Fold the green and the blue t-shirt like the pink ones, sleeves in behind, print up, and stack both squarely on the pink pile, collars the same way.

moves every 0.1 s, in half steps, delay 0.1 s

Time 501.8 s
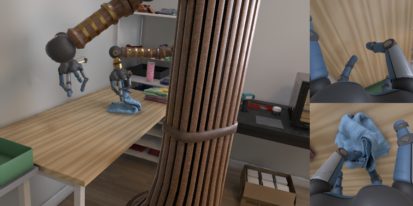C519 R455638683523597501403523495002t500490675i615500677m500511674r384500677e543556692 L396617618526597501596474505044t500532679i646500657m500469679r355500659e410546518

R486514496500500492500
R488516496500498492500
R488516498500498494500
R488514498502500494500
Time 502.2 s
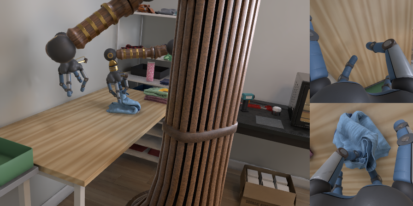C519 R452642683529596501404529494002t500490675i615500677m500511674r384500677e534553688 L396617618526597501596474505044t500532679i646500657m500469679r355500659e410546518

R488514498502500492500
R490516498500500492500
R490516498500500494500
R490516496502500494500
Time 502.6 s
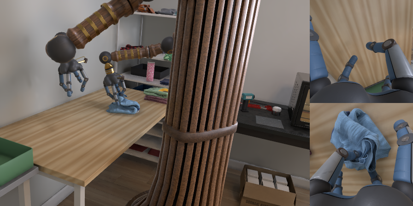C519 R449646682535594502407535494002t500490675i615500677m500511674r384500677e525550684 L396617618526597501596474505044t500532679i646500657m500469679r355500659e410546518

R492514496502500494500
R494512498500500496500
R494512500500500496500
R494512498502500496500
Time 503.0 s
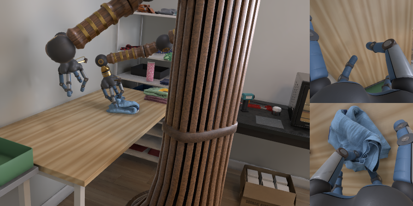C519 R447649682540592502408540494002t500490675i615500677m500511674r384500677e517547677 L396617618526597501596474505044t500532679i646500657m500469679r355500659e410546518

R496508498502500496500
hold
R502498498
hold
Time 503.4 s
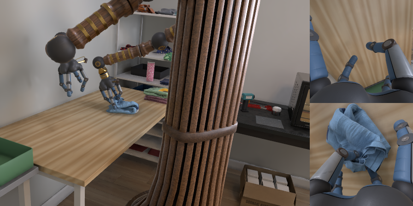C519 R445652682543590502410543495002t500490675i615500677m500511674r384500677e510544671 L396617618526597501596474505044t500532679i646500657m500468679r355500659e410546518

hold
hold
hold
hold
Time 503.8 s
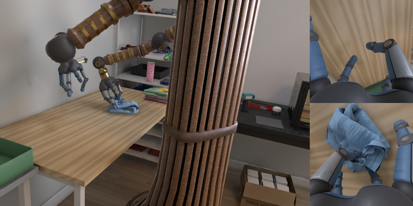C519 R445652682542591503410542495002t500490675i615500677m500511674r384500677e510544671 L396617618526597501596474505044t500532679i646500657m500468679r355500659e410546518

R506496498
hold
R506496500
hold
hold
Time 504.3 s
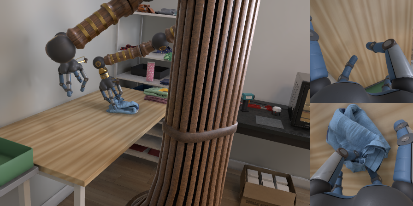C519 R445652682542591503410542495002t500490675i615500677m500511674r384500677e511544672 L396617618526597501596474505044t500532679i646500657m500469679r355500659e410546518

hold
hold
R502498500500500506500
R500500500500500512500t500513492i505500497m500481488r495500498
R500500500498500516500t500501498i517500491m500495497r483500491
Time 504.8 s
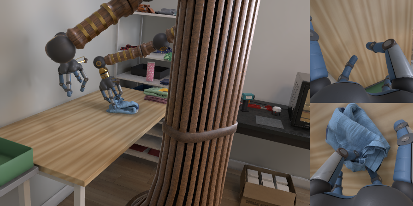C519 R445652682540592503408540495002t500490675i615500677m500511674r384500677e512545673 L396617618526597501596474505044t500532679i646500657m500469679r355500659e410546518

R500498498498500518500t500492502i524500486m500506503r483500491
R498498498500500518500t500484503i521500486m500515504r481500488
R494498498498500518500t500489504i514500489m500511505r485500489e530510522
R492498498498500518500t500489502i509500492m500512503r488500491
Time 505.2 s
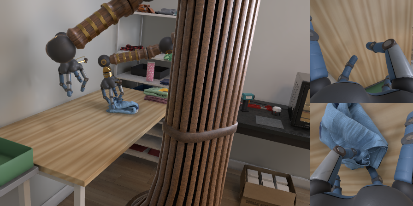C519 R444652682529596502404529495014t500483677i637500666m500516677r367500668e523550680 L396617618526597501596474505044t500532679i646500657m500469679r355500659e410546518

R492496500498500518500t500497500m500504501r492500493
R494496498498500518500t500493499i504500497m500507499
R492496498500500518500t500499500m500501500r497500497
R490496498500500518500t500494500m500506500r496500496
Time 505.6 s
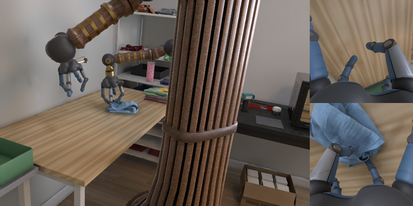C519 R440652681514599501401514494036t500472679i646500657m500527679r357500661e531554685 L396617618526597501596474505044t500532679i646500657m500468679r355500659e410546518

R488494498498500520500t500498500m500503500
R484494500498500520500t500493500m500508500
R482494498500500518500t500498500m500502500
R482494498500500518500t500494500m500507500r497500497
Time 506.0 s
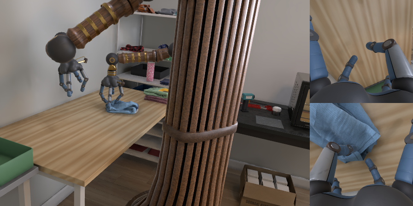C519 R436651681500600500400500494047t500467679i646500657m500533679r357500660e538557686 L396617618526597501596474505044t500532679i646500657m500469679r355500659e410546518

R482492498498500518500t500498500m500502500
R482492500500500518500t500494500m500506500
R482494498500500516500
R482494498498500514500t500497500r497500497
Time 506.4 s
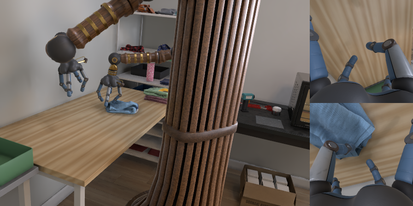C519 R431650681487599499401487494056t500462679i646500657m500537679r358500661e543560686 L396617618526597501596474505044t500532679i646500657m500468679r355500659e410546518

R482490498500500514500
R484490498500500512500e504500504
R486488498500500510500r497500497
R486480500500500508500
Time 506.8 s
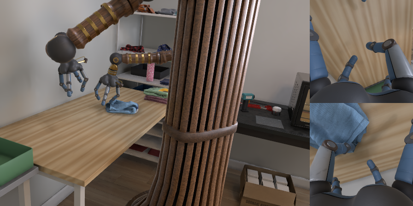C519 R426648680478598499403478494060t500460679i646500657m500540679r359500662e545561686 L396617618526597501596474505044t500532679i646500657m500469679r355500659e410546518

R490474500500500506500r497500497
R492470500r497500497
R496466498r497500497
R500462498r497500497
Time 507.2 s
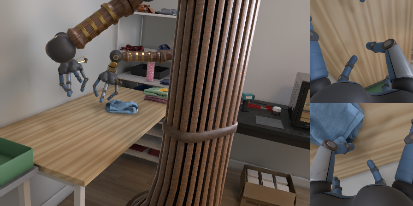C519 R423642680475597499403475494060t500460679i646500657m500540679r361500664e545561687 L396617618526597501596474505044t500532679i646500657m500469679r355500659e410546518

R504462500t500503500m500497500r493500494
R508470506500496500500t500502499m500496499
R514482512500494498500t500509497i497500503m500486495r495500496
R516486516500492496500t500503500i499500500m500497500r495500496
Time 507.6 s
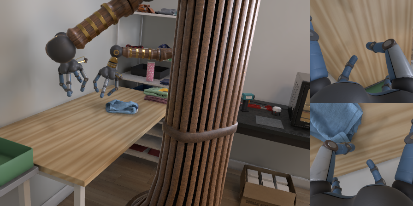C519 R424636681474597499404474493056t500462679i646500657m500538679r359500662e546560689 L396617618526597501596474505044t500532679i646500657m500468679r355500659e410546518

R516484516502490496500t500506498i498500501m500491497r499500499
R518482518502490496500t500498502i502500498m500504503r497500497e498482520
R520482520502490496500t500502499i501500500m500497499r498500498
R520480522502488494500t500498502i502500499m500505502r496500496
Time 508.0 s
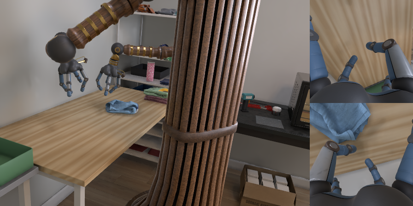C519 R427632686478597498404478485045t500467678i645500658m500531677r357500661e547557693 L396617618526597501596474505044t500532679i646500657m500469679r355500659e410546518

R522482520500488494500
R522482524502488494500
R524482526502488494500r495500496
R526482524502486494500r497500497
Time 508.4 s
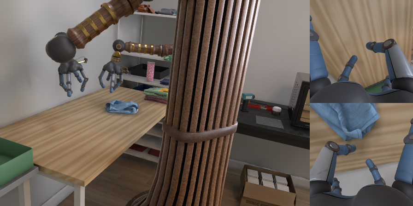C519 R431629690481598498404481477049t500466679i646500658m500534678r357500661e549555697 L396617618526597501596474505044t500532679i646500657m500468679r355500659e410546518

R526482524502486496500r497500497
R528482526502488494500
R530482528502488494500
R532484526502486494500e508480522
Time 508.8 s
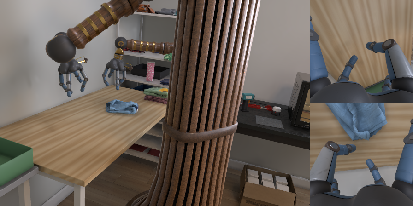C519 R437625697486599498407486466050t500465679i646500658m500534679r354500657e551552701 L396617618526597501596474505044t500532679i646500657m500469679r355500659e410546518

R532486526502486494500
R530486528502486494500
R532488526500486494500
R532490524500488494500
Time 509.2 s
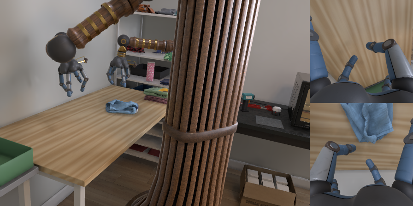C519 R444622703491600498411491456050t500465679i646500658m500535679r354500657e555549705 L396617618526597501596474505044t500532679i646500657m500469679r355500659e410546518

R532490526502488494500
R532490526502488494500
R532490524502488494500
R530492522502488496500
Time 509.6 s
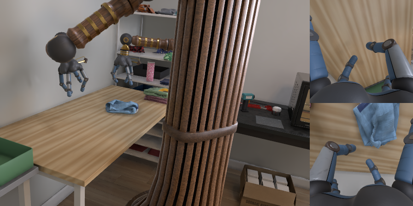C519 R450620709495600498415495447050t500465679i646500658m500535679r354500657e558547708 L396617618526597501596474505044t500532679i646500657m500468679r355500659e410546518

R528492522502490496500
R528492520502490496500e508484516
R526494518502490496500
R524494518502492496500
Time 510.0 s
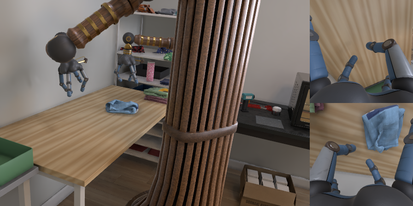C519 R456619713498600499419498441050t500465679i646500658m500535679r354500657e562545711 L396617618526597501596474505044t500532679i646500657m500469679r355500659e410546518

R522494514500494496500
R514496508500496498500
hold
hold
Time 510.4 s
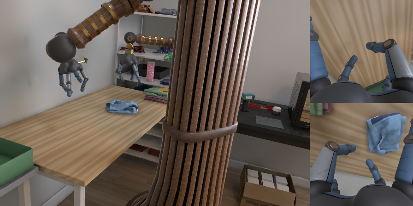C519 R459618716500600500423500437050t500465679i646500658m500535679r354500657e564544713 L396617618526597501596474505044t500532679i646500657m500469679r355500659e410546518

hold
hold
hold
R502498500
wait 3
R498504490500502500500t500506500m500495501 L502498500502508502500t500503500m500497500
R494508480500506500500m500490501 L502498502504518504500
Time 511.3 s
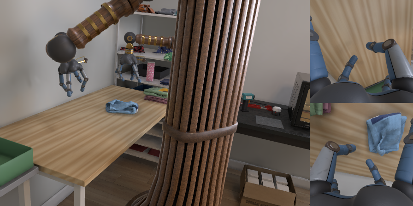C519 R459618716500600500423500437050t500465679i646500658m500535679r354500657e564543713 L396617618526597501596474505044t500532679i646500657m500469679r355500659e410546518

R492510474500508500500t500506500m500495500 L500498504504522504500
R492510472500510500500t500506500m500493499 L500498504502524502500
R490512470500512500500t500506498i499500501m500492496r502500502 L500500504502526502500
R488514468500512500500t500502500i500500499m500497500r500500501 L500500504504528504500e478482512
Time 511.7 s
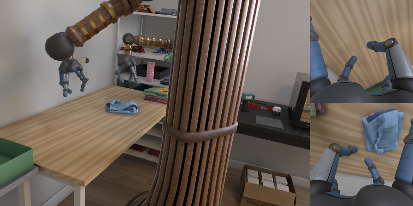C519 R457621711500600500419500441036t500472679i646500658m500528679r354500657e561546711 L395617619524597499597476489049t500535679i646500657m500466679r355500659e407544519

R488514466500510500500t500504498i499500501m500495498r501500501 L500498504504530506500
R488512464500510502500t500499501i501500499m500502502r500500499 L500496504504530504500
R486514462500512502500i504500497 L500498504504532504500
R486516464500514500500i502500498r497500497 L500498506504534504500
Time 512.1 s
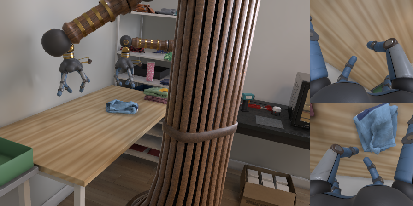C519 R454624704500600500414500449026t500477678i644500660m500522678r356500660e558549707 L394618620521598497592480467049t500535679i646500657m500466679r355500659e403540520

R486518462500514500500r497500497 L500498506506534504500
R487520460500512500500r497500497e478508482 L500500504506534506500
R489520460502512500500r497500497e478508482 L500498504504534506500
R489520460502514502500r497500497e480510480 L500498506504534504500
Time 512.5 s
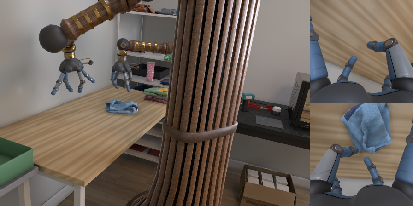C519 R450628695501600500409501458030t500475679i646500658m500524679r359500662e554552703 L393618621516599496581484443049t500535679i646500657m500466679r355500659e401537521

R487522458500514502500r497500497 L500498506504536504500
R489522460500514500500 L500498504504536506500
R488524462500514500500r493500494 L500498506506534506500
R490526464500512502500 L500498504506534504500e484478508
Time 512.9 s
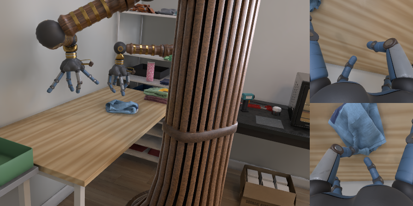C519 R447634687501600500405501468030t500475679i646500658m500524679r361500664e550554698 L393618622511599495562489423049t500535679i646500657m500466679r355500659e397533523

R492526468500512502500r493500494 L500498504504534504500
R492524472500514502500 L500498506504534504500
R494524478500512500500 L500500504504532504500
R496526482500512500500 L500500504504530504500
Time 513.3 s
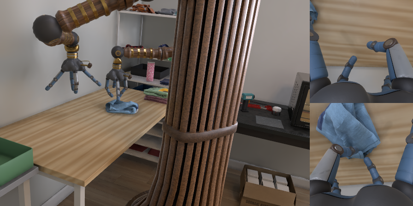C519 R444639680501600500403501477030t500475679i646500658m500524679r355500658e547558693 L392618623507600496543493410049t500535679i646500657m500466679r355500659e394528524

R498526486500512502500 L500498504504530504500
R500526490500510502500 L500498504504528504500
R500524496500510502500 L502498502504526504500
R502524498500510500500 L502498502504524504500
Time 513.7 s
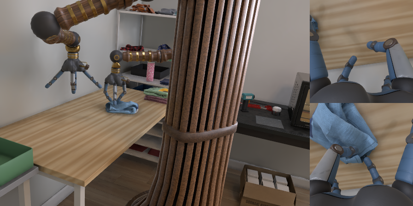C519 R443646676500600500401500487030t500475679i646500658m500524679r354500658e546560689 L391619624503600498518497402049t500535679i646500657m500466679r355500659e393525524

R502522498500508500500 L500498502504522504500
R502518500500506502500 L500498504502520502500t500502500m500497500
R502510504500504502500 L500500510502516500500t500505500m500495500
R502504510 L502504516504514498500m500495500
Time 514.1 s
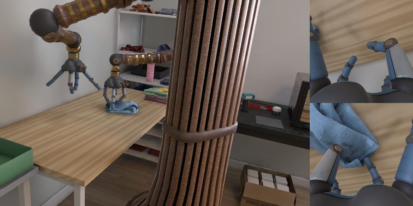C519 R443651676500600500400500493030t500475679i646500658m500524679r354500658e545561686 L390619625501600500500500400050t500535679i646500657m500465679r355500659e392523524

R502502512 L502506520504514496500
R502502512 L502504522504514496500e492498520
R502502514 L504504526506516496500e492498522
R502502516 L502506526506518496500
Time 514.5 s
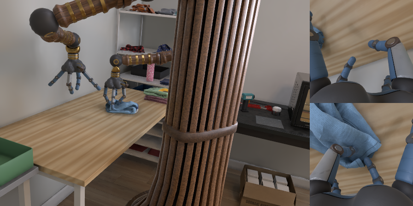C519 R442652679500600500400500494030t500475679i646500658m500524679r354500658e545561687 L390620630503600502489503401059t500540679i646500657m500461679r355500659e390522527

R504500518 L502508526506518496500
R504500520 L502508526506518496500
R502500520e490488510 L504506530506518494500
R502498520 L502508530506520494500
